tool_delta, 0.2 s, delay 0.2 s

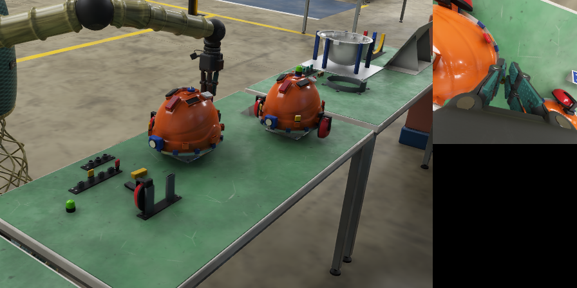R 7 691 1912, -4 100 -5, 59 6 81, 11. Base. Camera 875, 2 43 90, 100 -5 0

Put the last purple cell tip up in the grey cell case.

R497500504500499500489 B500500500
